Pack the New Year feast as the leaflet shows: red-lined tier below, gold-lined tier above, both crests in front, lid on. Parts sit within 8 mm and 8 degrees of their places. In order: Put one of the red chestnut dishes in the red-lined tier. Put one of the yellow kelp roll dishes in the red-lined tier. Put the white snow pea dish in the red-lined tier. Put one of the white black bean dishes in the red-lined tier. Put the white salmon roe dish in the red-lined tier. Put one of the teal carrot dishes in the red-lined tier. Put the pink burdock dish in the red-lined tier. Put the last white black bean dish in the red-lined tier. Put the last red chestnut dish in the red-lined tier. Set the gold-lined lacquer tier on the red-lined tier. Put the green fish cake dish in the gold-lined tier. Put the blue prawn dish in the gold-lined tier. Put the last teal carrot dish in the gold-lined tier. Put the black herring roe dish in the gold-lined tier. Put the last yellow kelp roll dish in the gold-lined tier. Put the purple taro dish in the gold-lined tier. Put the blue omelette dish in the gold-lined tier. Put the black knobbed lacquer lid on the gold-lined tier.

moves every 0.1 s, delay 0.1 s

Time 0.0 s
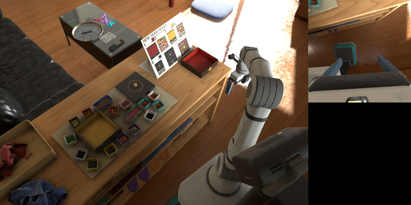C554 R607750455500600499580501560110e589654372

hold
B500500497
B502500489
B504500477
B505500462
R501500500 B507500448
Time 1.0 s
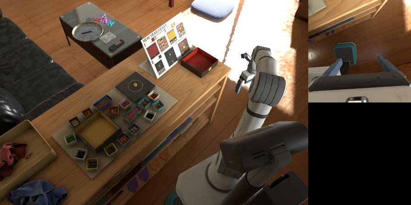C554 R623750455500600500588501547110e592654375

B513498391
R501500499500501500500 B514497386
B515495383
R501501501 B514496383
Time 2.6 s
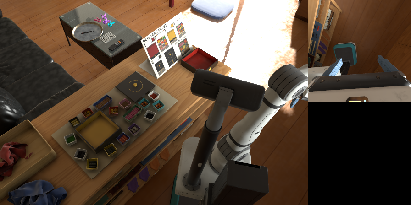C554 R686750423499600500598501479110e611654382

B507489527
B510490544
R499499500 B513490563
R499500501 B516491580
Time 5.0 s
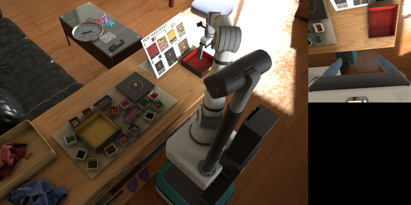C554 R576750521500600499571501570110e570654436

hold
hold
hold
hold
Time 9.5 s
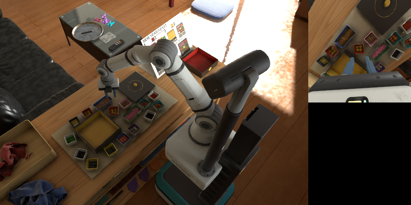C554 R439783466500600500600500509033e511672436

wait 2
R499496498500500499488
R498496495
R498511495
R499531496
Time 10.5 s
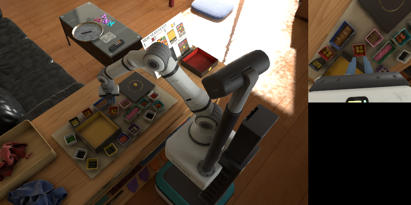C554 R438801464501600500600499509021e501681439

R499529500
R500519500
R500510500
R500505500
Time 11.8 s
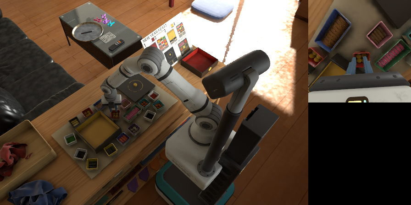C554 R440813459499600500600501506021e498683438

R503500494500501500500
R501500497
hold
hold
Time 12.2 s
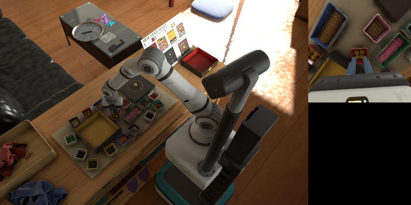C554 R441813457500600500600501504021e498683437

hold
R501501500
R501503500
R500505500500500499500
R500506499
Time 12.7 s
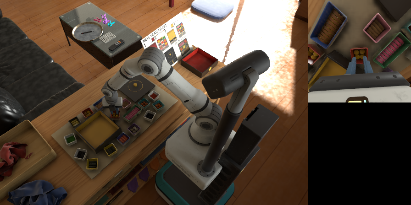C554 R441814457500600500600500504021e498683437

R500506499
R500506500
R500505500
R500506500
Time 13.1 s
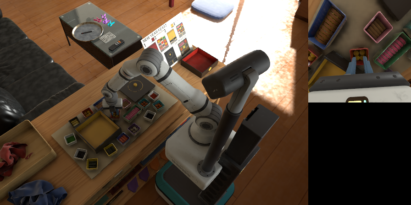C554 R441816456500600500600500504021e496685437

R500505500500500500517
R500504500
hold
hold
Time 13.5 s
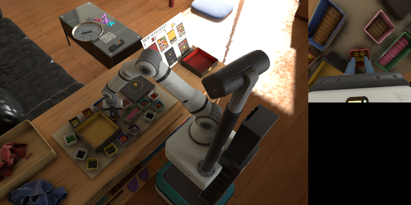C554 R441818456500600500600500504032e495686438

hold
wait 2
R500493500
R500484500501500501500
R500469500
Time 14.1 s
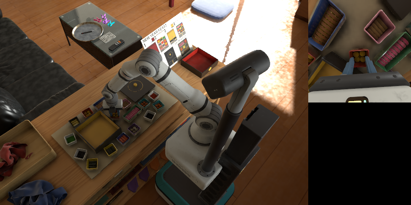C554 R441818456501600500600499504034e496686437

R503457501500499500500
R512456511500497500500
R523463522500496500500
R534479532500494499500
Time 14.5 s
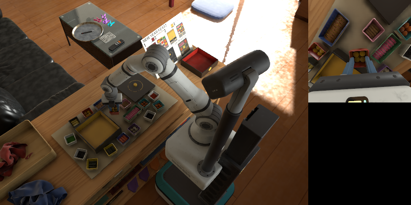C554 R443803458499600500600501506034e504677436

R540492538500493499500
R543499541500493499500
R543499541500493500500
R543499541500492500500
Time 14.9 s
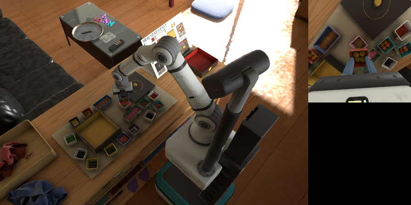C554 R458797473500600500599500515034e515671441

R543500541500492500500
R543500541501493499500
R544499541501493499500
R544499540500493499500
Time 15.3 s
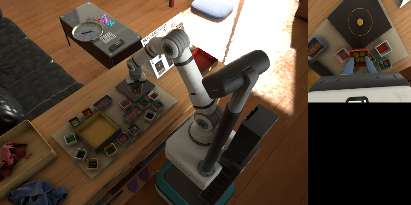C554 R476797490499600500597501526034e524669449

R543500541500493500500
R543500541501492500500
R543500541501492499500
R544500541500493499500
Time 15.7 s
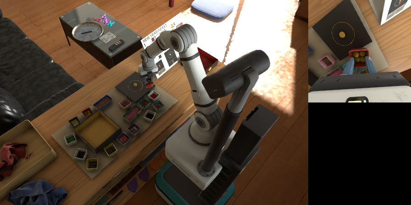C554 R494797507499600500593501536034e533669457

R543500541500493499500
R543499542501493500500
R543499541501492499500
R543500541501493499500
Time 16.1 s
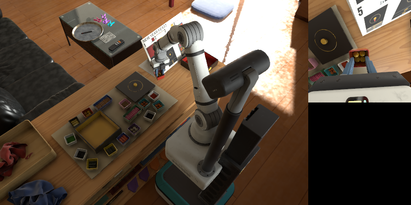C554 R512797524499600499589501546034e541671466

R543500541500493499500
R543500541500493500500
R543499541501492500500
R543500541501492500500
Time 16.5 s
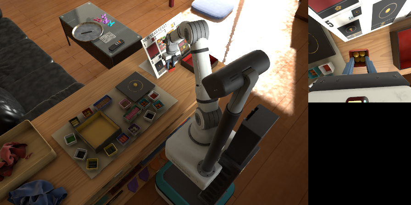C554 R532797543499600499583501556034e552677477

R543500540500493499500
R543501541500493499500
R543503540501493499500
R540507538501493500500
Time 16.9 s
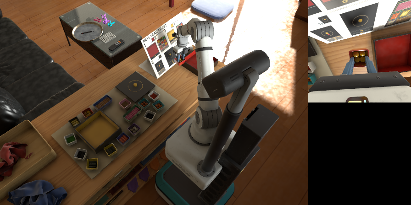C554 R547797558500600499577501564034e558682484

R536511534500494500500
R525513524500496500500
R515513514
R506509505501499499500
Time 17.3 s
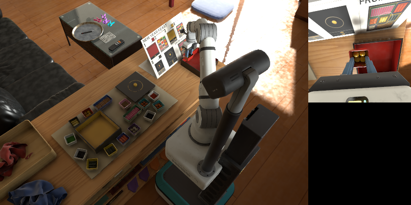C554 R562802571500600499571501570034e565692493

R502506502
hold
hold
hold
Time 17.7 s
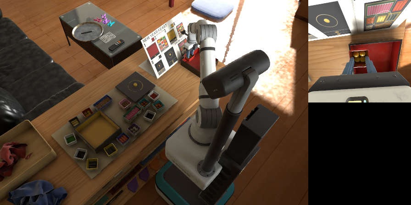C554 R563805573500600500571500571034e566695495

hold
R498504501
R497509502501500501500
R498516502
R500521500
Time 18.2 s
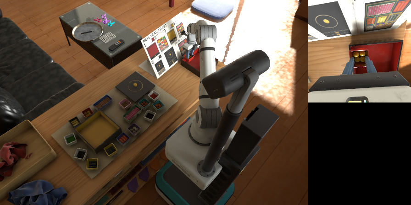C554 R563807573500600501571500571034e566697496

R500524500500501500500
R500522500
R500517500
R500512500
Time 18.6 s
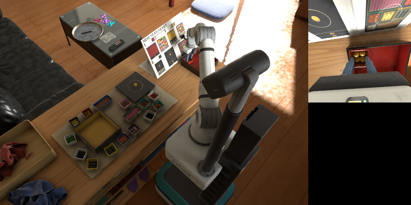C554 R563816573500600500571500570034e565701499

R500508500
R500505500
hold
hold
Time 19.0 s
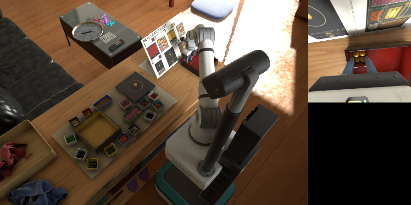C554 R563819573500600500571500570034e565703500

R500502500500500500490
R500502500500500500490
R500501500500500500490
R500500500500500500496
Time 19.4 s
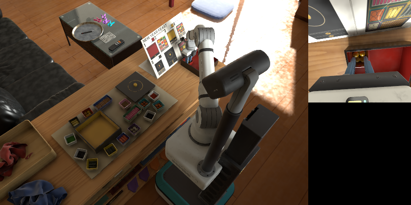C554 R563820573500600500571500570024e565703500

R500496500
R500490500
R499478498
R497466494
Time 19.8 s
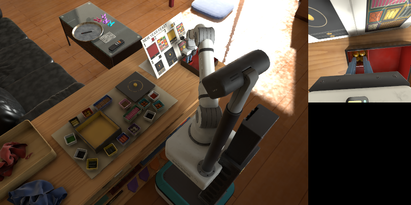C554 R562816573500600500571500570021e565701499

R490467484
R479479469
R470492458500501500500
R467497454
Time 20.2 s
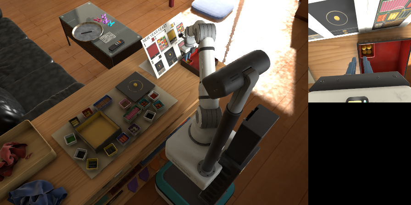C554 R557806565500600500571500570021e563691492

R467498453499501500500
R467499453499501500500
R467499453
R467499453500501500500
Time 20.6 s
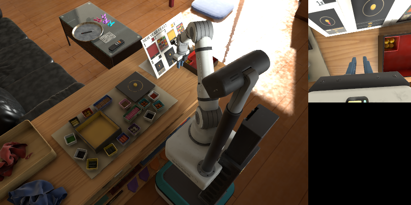C554 R543806545500600500572500569021e556681482

R468499453500502500500
R467500453
R467500453499501501500
R467500453
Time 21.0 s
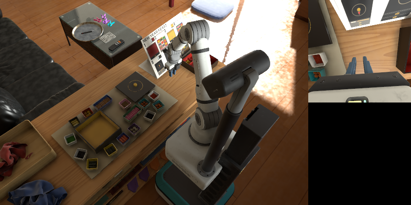C554 R529806526500600501574499567021e549673472

R468500454499501500500
R467500454
R467500453500501501500
R467500453500501501500
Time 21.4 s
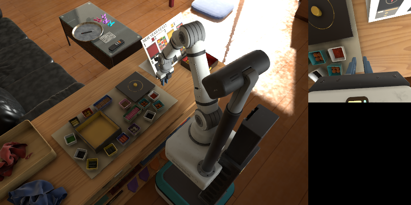C554 R516806506501600500575499567021e541669463

R468499453
R467500453499501500500
R467500453
R466500454499501501500
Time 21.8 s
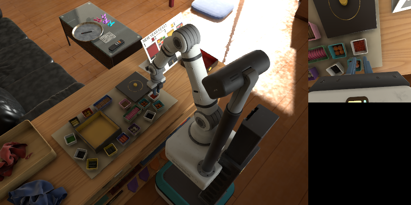C554 R502806487501600501576499565021e534666453

R466500454499501501500
R467500453
R467499453499501500500
R467499453
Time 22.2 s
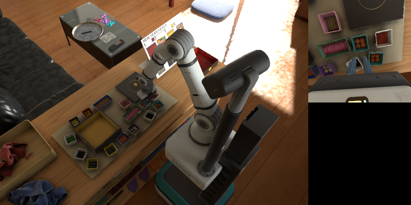C554 R487805465501600500577499564021e525665440

R466500453499501501500
R466500453500501501500
R466500453
R466500453499501500500
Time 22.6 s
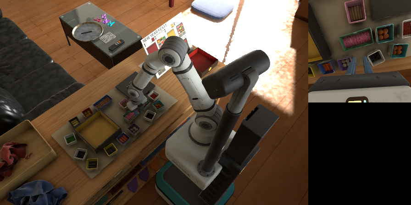C554 R475805448500600501578499563021e520665432

R466500453
R466499453499501501500
R466500453499501501500
R466500453
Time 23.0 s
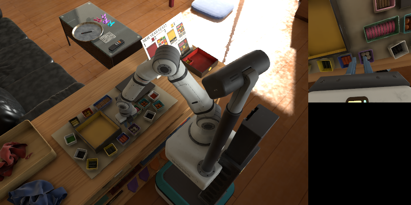C554 R462805428500600501578500562021e513668422

R466501454499501500500
R466502453500502500500
R468506455
R471510459
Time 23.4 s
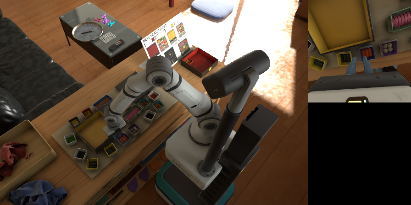C554 R447807407500600501580499560021e503674409

R478512469
R485513480499500501500
R493511490
R497508497
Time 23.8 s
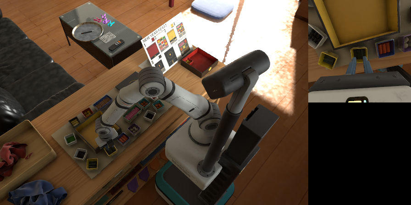C554 R440811398500600500580500560021e498679404

R499504499
hold
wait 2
R501501500
R502503501
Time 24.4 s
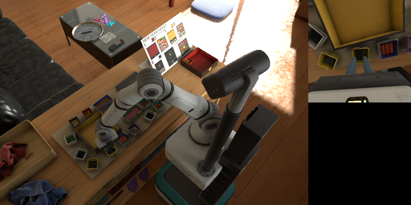C554 R440813397500600500580500560021e497680404

R502505501500501499500
R502505501
R501505500500500500500
R501505500
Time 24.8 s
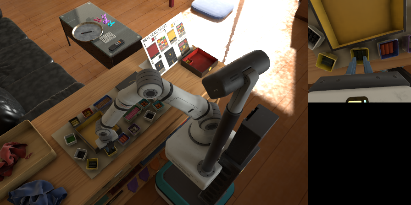C554 R440815397501600500580500559021e496681404

R501506500
R500506500
R500505500
R500504500
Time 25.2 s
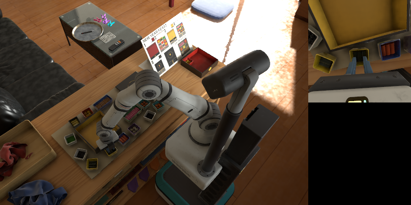C554 R441817397500600500580500560021e495682404

R500504500500500500518
R500503500
hold
hold
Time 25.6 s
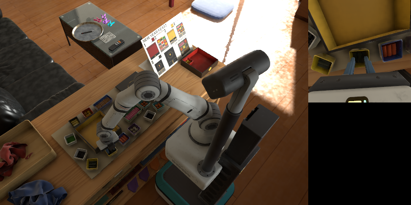C554 R440819397500600500580500560032e494683404

hold
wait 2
R500494500
R500485500
R500470500
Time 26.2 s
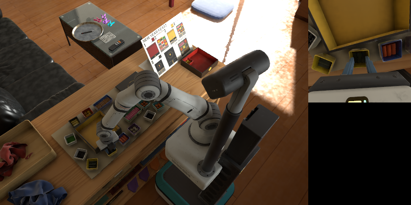C554 R440816397500600500580500560034e495682404

R502458502
R506453508
R512456517
R521471530500499500500
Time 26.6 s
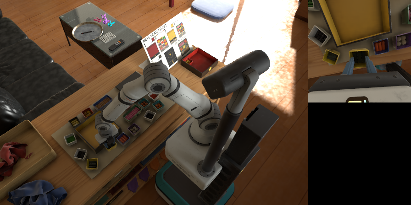C554 R443799401500600500580500560034e506671407

R529487540
R533497546
R533499547500499500500
R534500547
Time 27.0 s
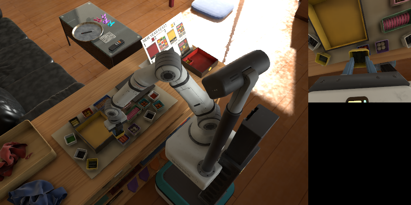C554 R454795416500600500579500561034e514666413

R534500547501499500500
R533500547501499499500
R533500547501499499500
R533500547
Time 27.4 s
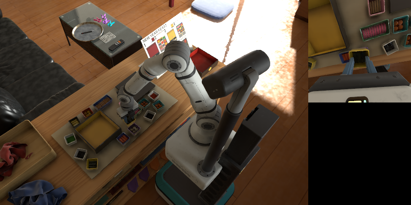C554 R469795438500600500578500562034e523662424

R534499547501498500500
R534499547
R533500547
R533500547
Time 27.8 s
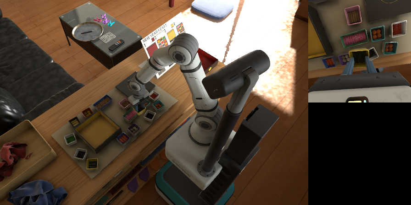C554 R481795455500600500577501563034e529660430

R533500547501499499500
R534500547501498499500
R533500548
R533500548500499500500
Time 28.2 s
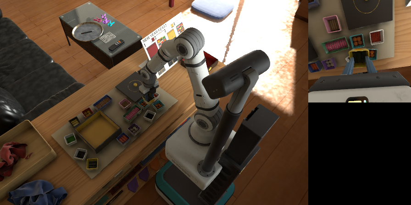C554 R495795474500600500576500565034e535660438

R533500548
R533500548501499499500
R534499547501499499500
R533499548501499499500
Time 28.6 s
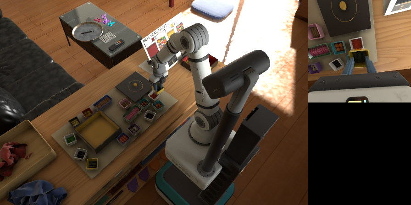C554 R509795493500600499575501566034e541661447

R533500548501499500500
R533500548
R534500548500499499500
R534499548
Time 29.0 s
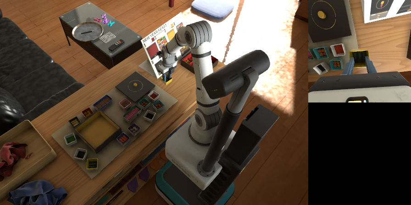C554 R524795515499600499575501567034e548665460

R533500548501498499500
R533500548
R534500548
R534500548500499500500
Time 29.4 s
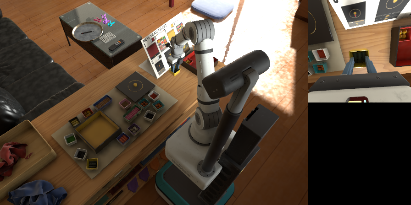C554 R536795532500600500573500568034e552669467

R533499547
R533499547501499500500
R533499547501499499500
R533500546
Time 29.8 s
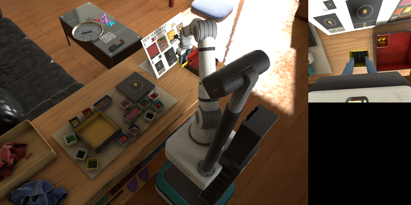C554 R550795551499600500572501569034e559676478

R533501546501499500500
R533503546501499500500
R533506546500499500500
R530512542500499499500
